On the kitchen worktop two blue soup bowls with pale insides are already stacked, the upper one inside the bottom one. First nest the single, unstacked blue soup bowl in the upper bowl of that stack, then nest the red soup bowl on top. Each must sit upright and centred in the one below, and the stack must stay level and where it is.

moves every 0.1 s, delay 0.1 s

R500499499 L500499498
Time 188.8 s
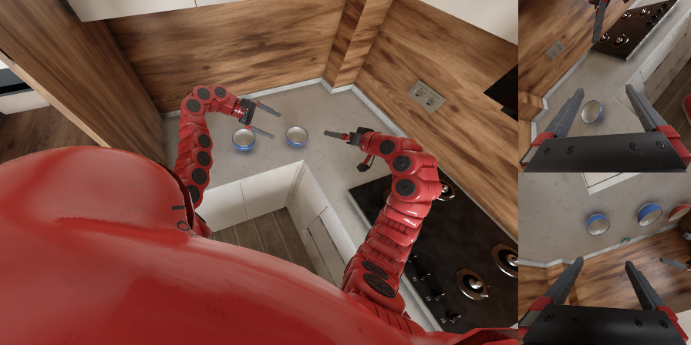C559 R578631374469560574407464490080e595619283 L522630384588546492471540413080e455608342

R500501499 L500500498
R500505499e500507501 L500505498e499506502
R500513498e500515501 L500513498e499514502
R500521498e500523501 L501521498e499522502
R500528499e499529500 L501528499e499528501
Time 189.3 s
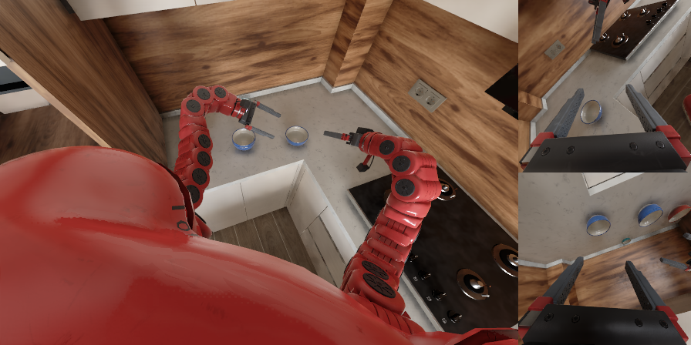C559 R578631374469560574407464490080e595620283 L522631384588546492471540413080e455609342

R500533499e499532500 L500533499e499531501
R500533499e499532500 L500533499e499531501
R500530498e499530500 L500530498e499530501
R500527498e500529501 L500527498e499528501
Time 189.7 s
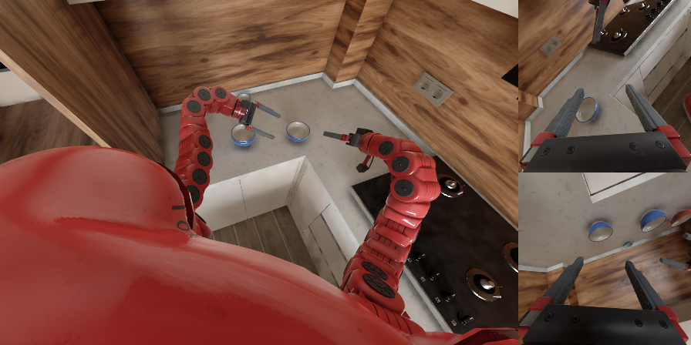C559 R578633374469560574407464490080e595621283 L523632384588546492471540413080e455610342

R500527498e500529501 L500527498e499528501
R500528499e500529501 L500528498e499528501
R500528499e500529501 L500528498e499528501
R500528499e499529501 L500528499e499528501
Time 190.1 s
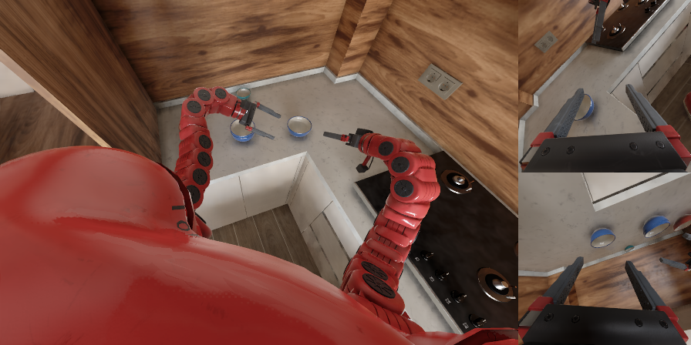C559 R578633374469559574407464490080e595620283 L523632384588546492471540413080e455609342

R500526499e500528501 L500526499e499527502
R500524499e500527502 L500524498e499526502
R500520499e501524503 L500520498e498523502
R500514499e501517503 L500514498e498517502
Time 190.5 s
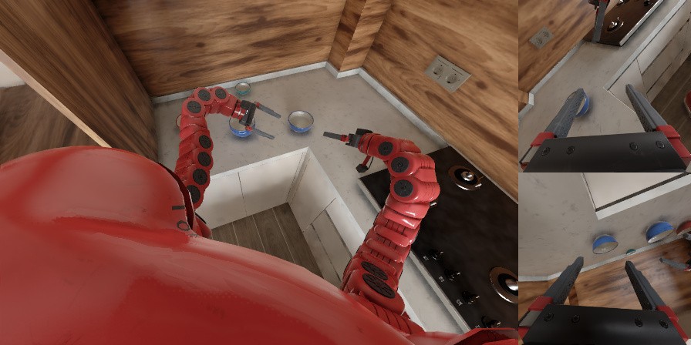C559 R578632374468560574407464490080e595621283 L523632384588546492471540413080e455610342

hold
hold
hold
hold
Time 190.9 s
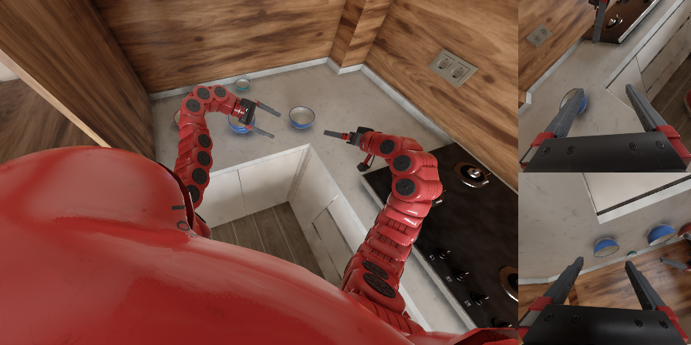C559 R578631374469560574407464490080e595619283 L522630384588546492471540413080e455608342

L505503507507501504500
L510507516514501507500
L513509521520502510500
L513510523522503512500e525493503
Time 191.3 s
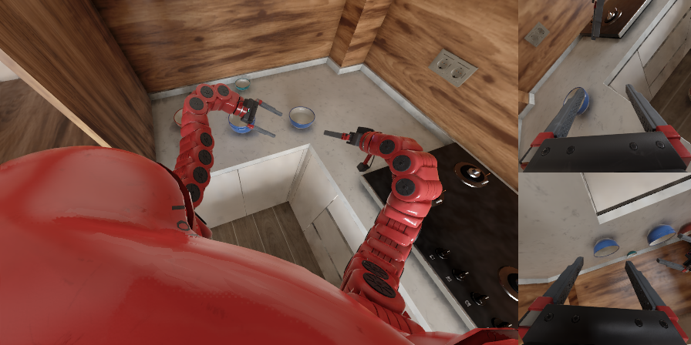C559 R578631374469560574407464490080e595619283 L525633389585553497466550420080e458606343

L512509523523503513500e531497504
L512508522523504514500e533497503
L511509520522504515500e532494501
L511508520521504515500e533496502
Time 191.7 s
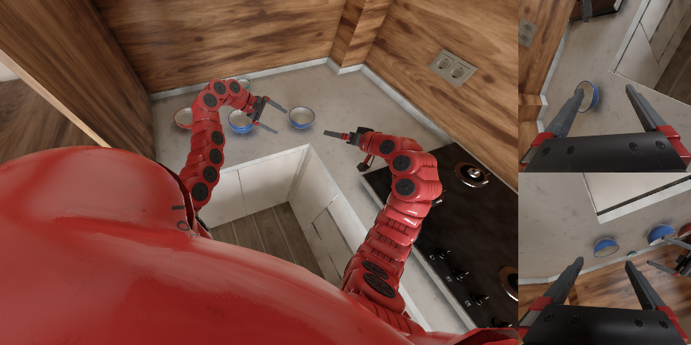C559 R578631374469560574407464490080e595619283 L529635396577563507456561434080e468605344

L510508519521505515500e534499501
L509508519520506516500
L509508519520506517500
L508508519519506517500
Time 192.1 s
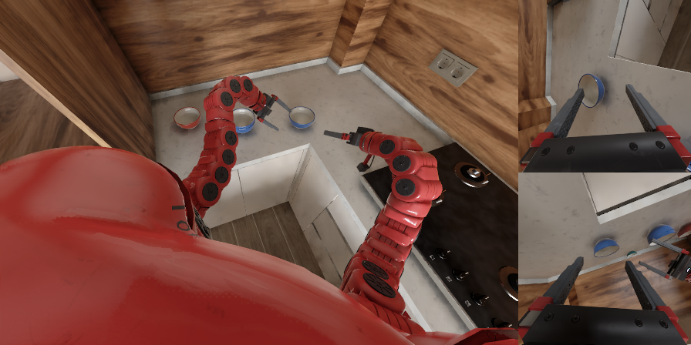C559 R578631374469560574407464490080e595619283 L532639403564574519439565454080e478604344

L508508518518507518500
L508507519518507518460
L508507519517508519460
L508507519517508519460
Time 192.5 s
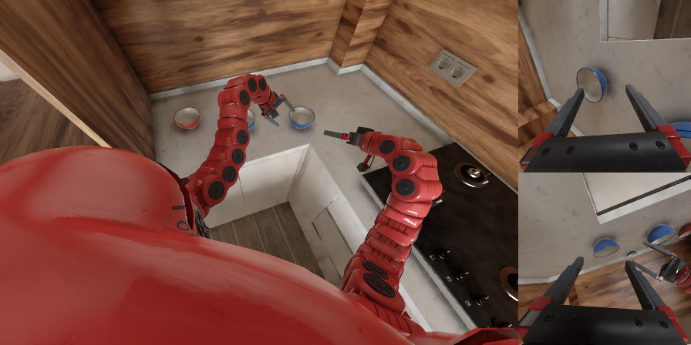C559 R578631374469560574407464490080e595619283 L535642409551581528423558472062e486601344

L509508519516508519465
L509508520515508520500
L508509520514509521500
L509509521514509521500
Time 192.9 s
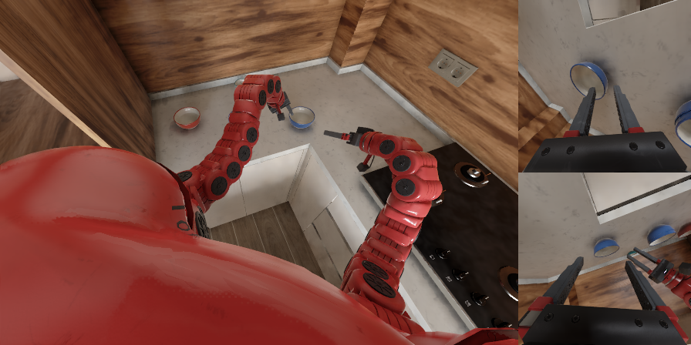C559 R578631374469560574407464490080e595619283 L538645416535586537410542489034e492597346

L509511521513509521500
L510513521511509520500
L507512519508506514500
L505511514
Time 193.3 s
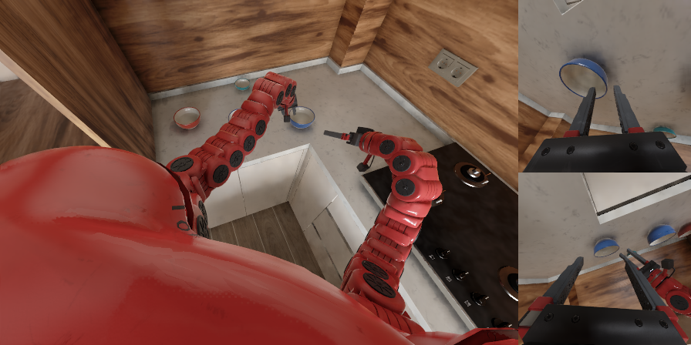C559 R578631374469560574407464490080e595619283 L541649423523587544403525501034e498591350

L503507509
hold
hold
L500498499501500500500
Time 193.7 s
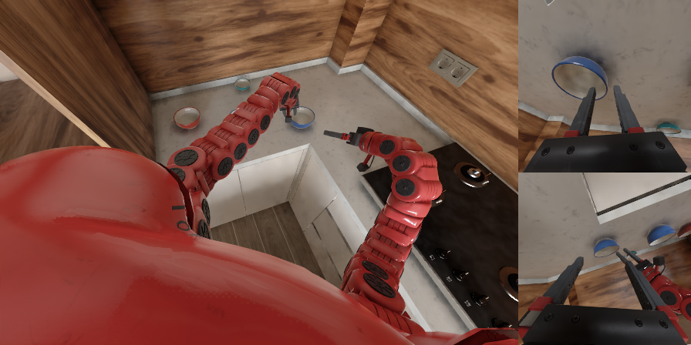C559 R578631374468560574407464490080e595619283 L542651425521587545403523502034e500590352

hold
hold
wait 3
L498498498
hold
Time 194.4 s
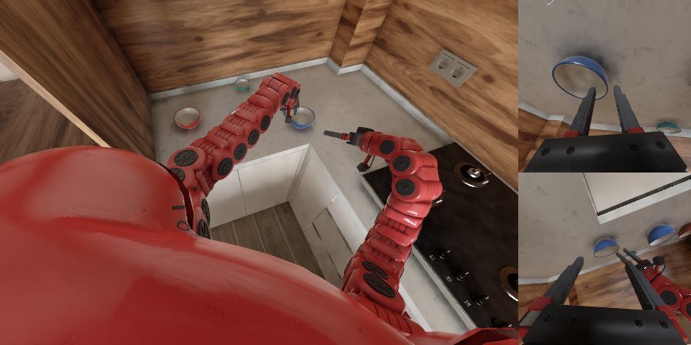C559 R578631374468560574407464490080e595619283 L542651425521587546403523502034e500590352

hold
hold
L501507503
L503515508500501500486
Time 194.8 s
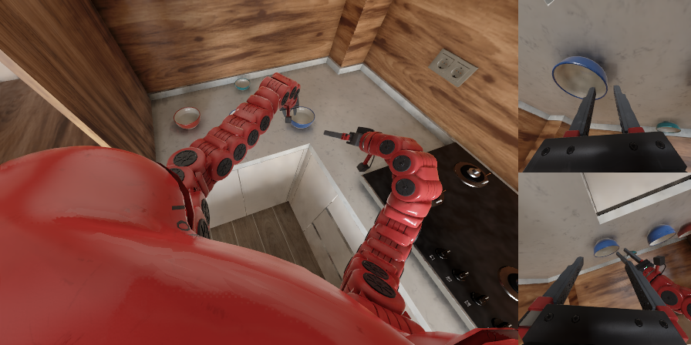C559 R578631374468559574407464490080e595619283 L542652425521586546403523502034e500590352

L504519509
L504516507
L503509503
L501504500
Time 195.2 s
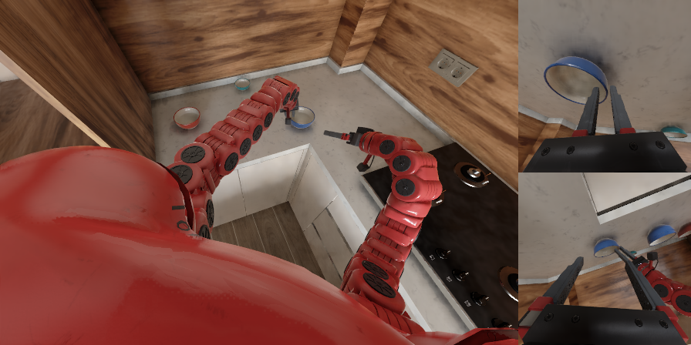C559 R577631374468560574407464490080e595619283 L543657428521587545403523503020e502589355

hold
L499499499500500500480
hold
hold
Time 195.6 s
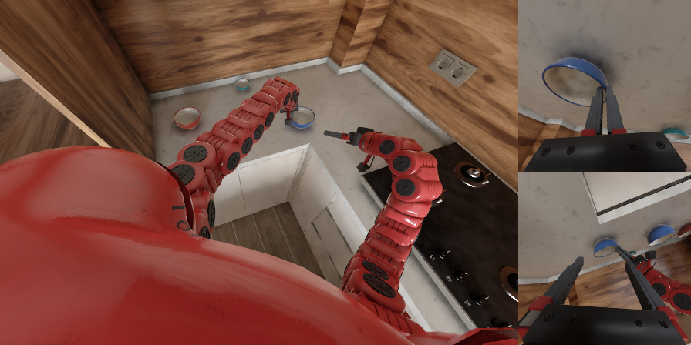C559 R578631374469560574407464490080e595619283 L543658429521587545403523503004e503589355

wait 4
L500498498
hold
hold
L498484497
L494469497
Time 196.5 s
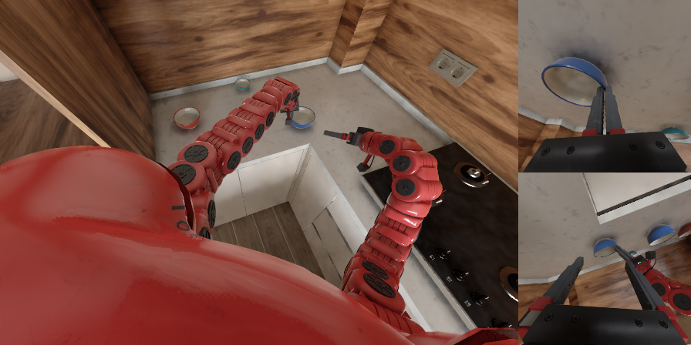C559 R578631374468560574407464490080e595619283 L544658428521587545403522503003e503589355

L483455496501499500500
L469451493500498500500e475488494
L454458491500496499500e465495490
L442471490500495499500
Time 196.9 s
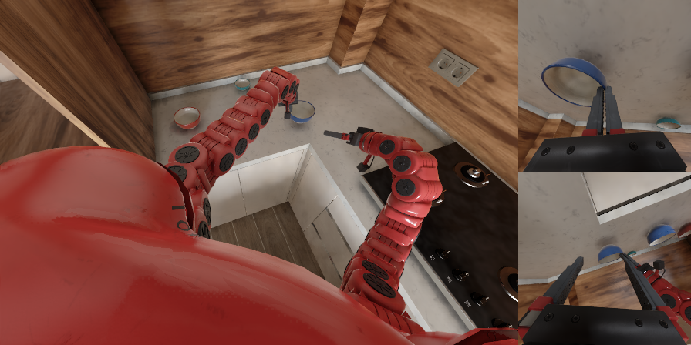C559 R577631374468559574407463490080e595619283 L536643427520586546402522501003e495586353

L435482489500494499500e465515484
L433485489500494499500e479525482
L431489489500493499500e493531483
L429493487499492500500e498528487
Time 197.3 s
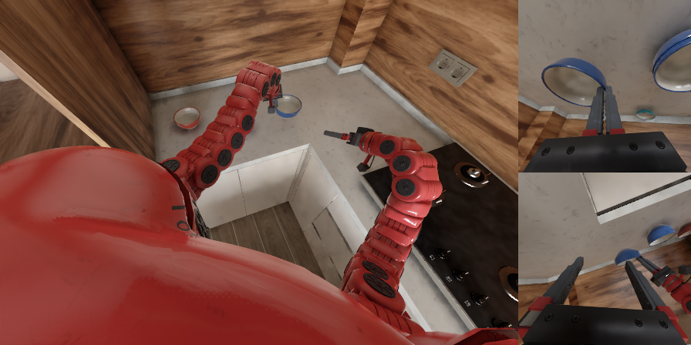C559 R578631374468560574407464490080e595619283 L515637424519586548403524496003e487592346

R500498498 L428497486499492501500e494521490
L428499486499493502500
L429499487499493502500
R500499499 L432500487499494501500
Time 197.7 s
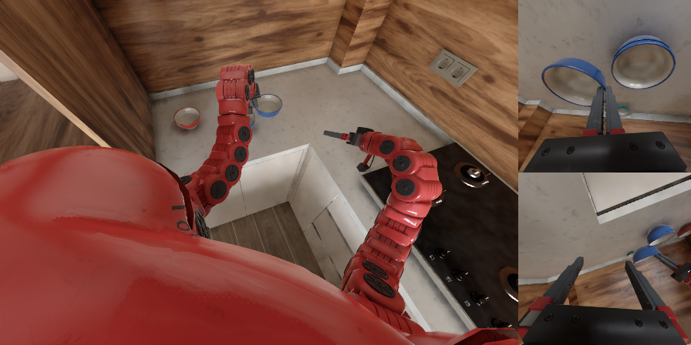C559 R577631374468560574407464490080e595619283 L495636421515586548403523489003e484599343

L440501488499495501500
L449502490500496500500
L460502493
L471503494
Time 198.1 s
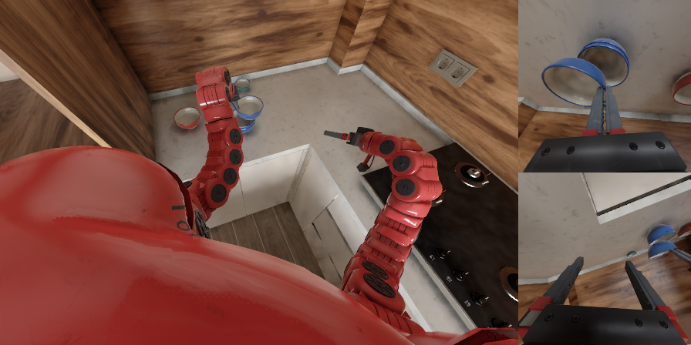C559 R578631374468560574407464490080e595619283 L475637418512586549404522484003e477601342

L483501495
hold
hold
hold
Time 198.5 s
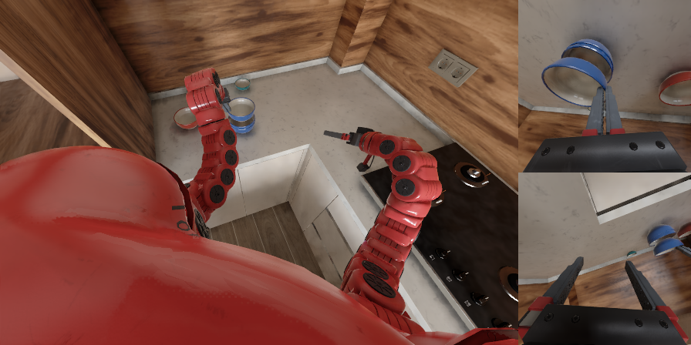C559 R578631374469560574407464490080e595619283 L470638417512587549404522483003e475602342

hold
L499508500
L499517502
L499523502
L500522500500501499500e498510496
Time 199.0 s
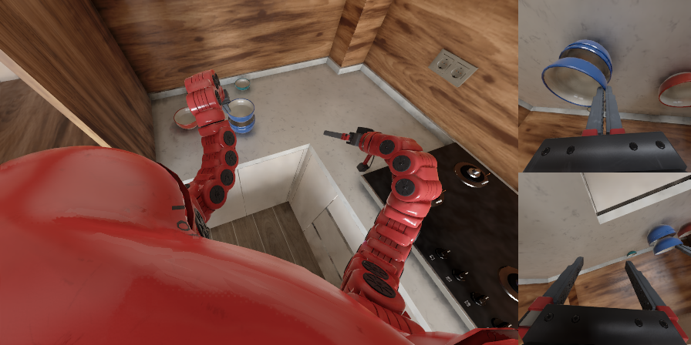C559 R578631374469560574407464490080e595619283 L469641417511587549404522483003e474605342

L500517499
R500498498 L500512498
L501508498
L499506498
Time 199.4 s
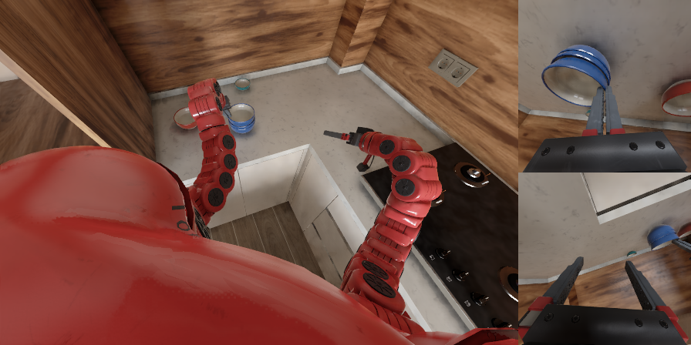C559 R578631374469560574407464490080e595619283 L469648418512587548404523484003e474607341

hold
L500501499500500500530
hold
hold
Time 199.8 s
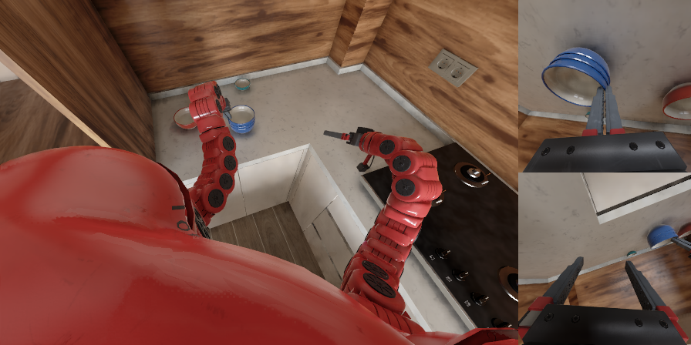C559 R578631374468560574407464490080e595619283 L469649418512587548404523484016e473608341

hold
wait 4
L501499499
hold
hold
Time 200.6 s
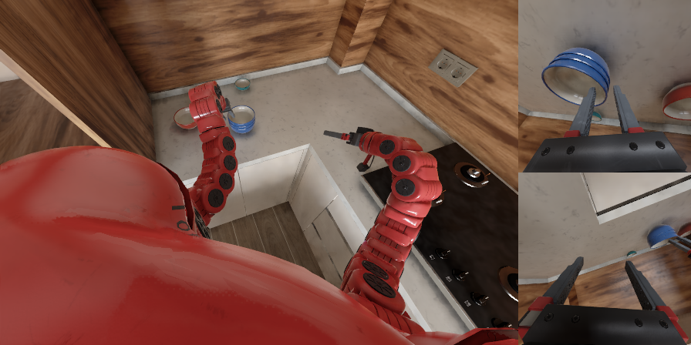C559 R578631374468560574407464490080e595619283 L470650418512587548404523484033e474608341

hold
hold
L498487492
L494476486500499500500
L480471483500495500500
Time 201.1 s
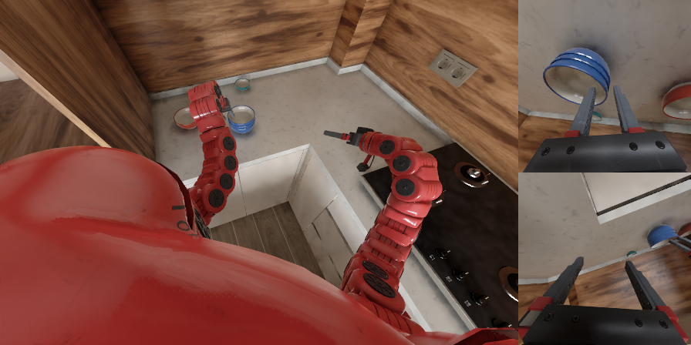C559 R578631374468560574407464490080e595619283 L469646416512587549404523484033e475607340

L464475483499491499500e492484499
L445483487498486499500e477488501
Re500499501 L434492490497483499500e465491504
L427496493497480499500e458494506
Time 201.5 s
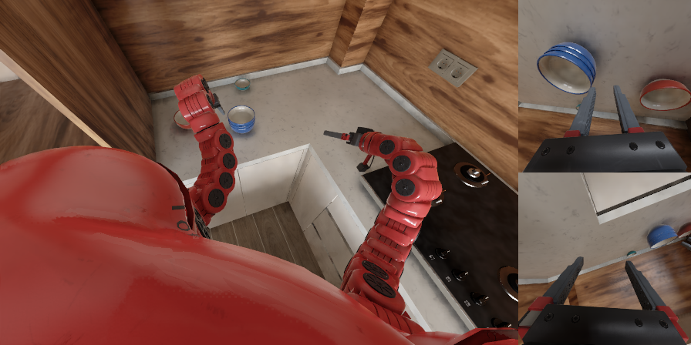C559 R578631374468560574407464490080e595619283 L451641412505587549408523468033e469603340

L425498494497479499500e454494505
L425498494497478499500e452492503
L425499495497478499500
L427504497498480498500
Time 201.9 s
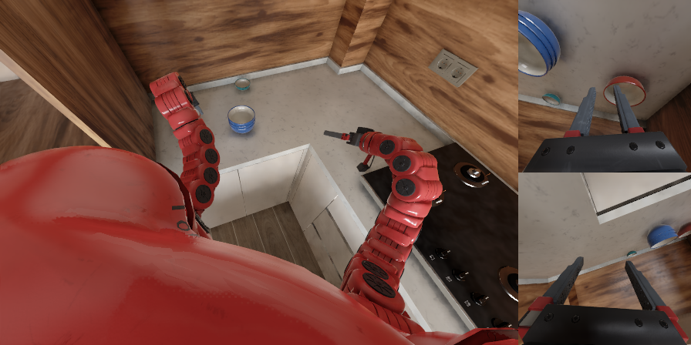C559 R578631374468560574407464490080e596619283 L429640411496589546417523448033e454601341

L432511499498482498500
L443518504499485499500
L458523508500489499500
R501499499 L475524508500493500500
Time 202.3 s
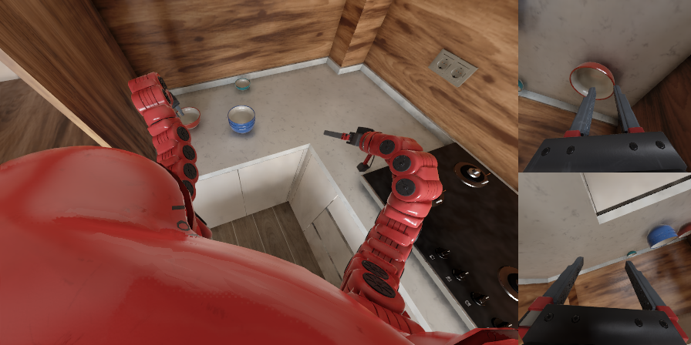C559 R578631374469560574407464490080e596619283 L410646412489590541429522434033e437601342

L487518508
L496511504501499500500
L500504502
hold
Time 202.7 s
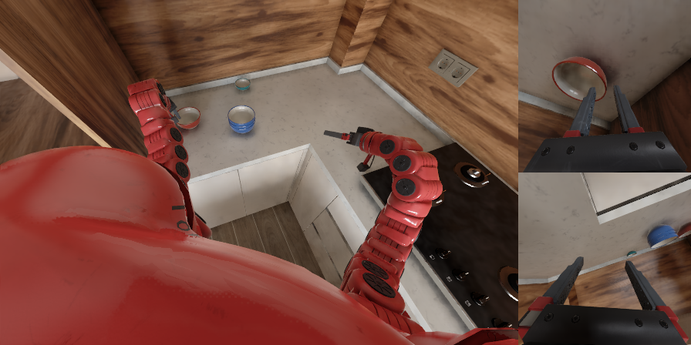C559 R578631374468560574407464490080e596619283 L406651414488590541431522432033e434603342

hold
hold
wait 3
L501497500
hold
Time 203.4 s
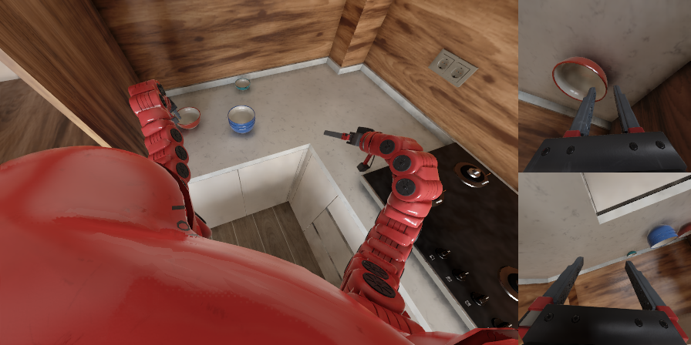C559 R578631374469560574407464490080e596619283 L407651414488590542431523432033e434603342

hold
hold
L503506500500493500500
L504513502500487500487
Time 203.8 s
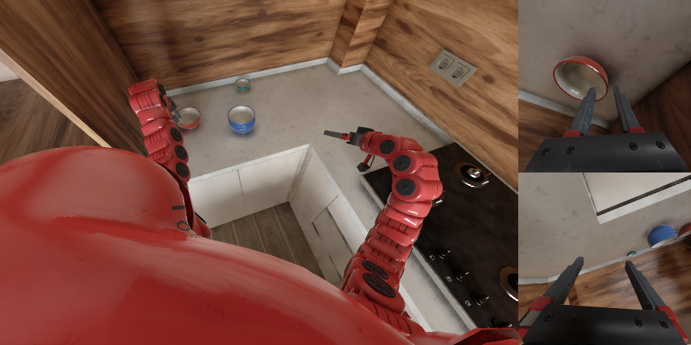C559 R578631374469560574407464490080e596619283 L407651415488590542431523432033e434603342

L504518504500486500500
L501517505500490500500
L499512503500494501500
hold
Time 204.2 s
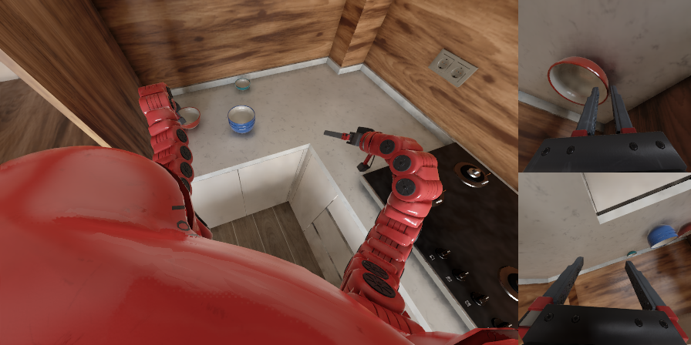C559 R578631374468560574407464490080e596619283 L407657416483590539441523423020e437605344

L500500500
L500498499500500500480
L501498499
hold
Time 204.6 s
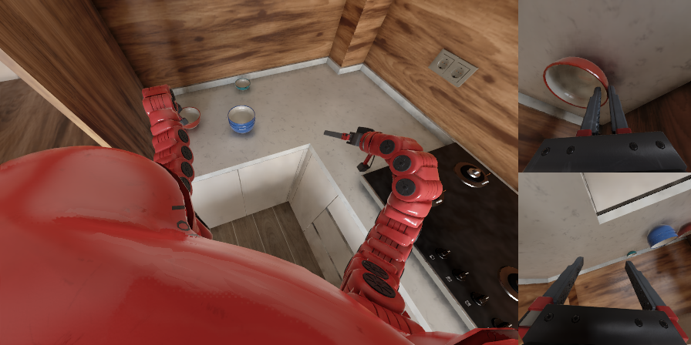C559 R578631374469560574407464490080e596619283 L407658417482590539442522422004e437606344

hold
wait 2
L501484499
L501469499
L502450499501504500500e494470503
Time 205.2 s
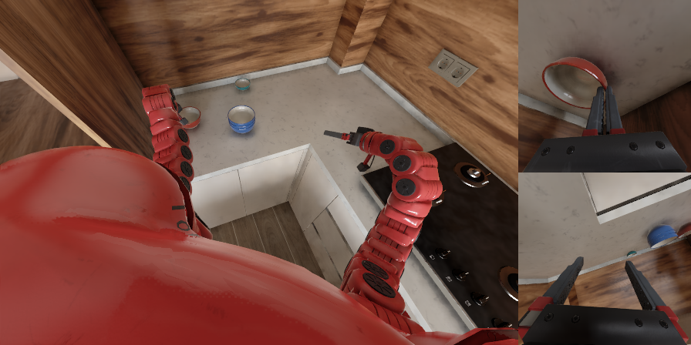C559 R578631374469560574407464490080e596619283 L407656417482590539442522422003e437604345

L506440498501509500500e491463502
L519439498501514500500e494460499
L532444500501518500500e497460496
L549460500500521500500
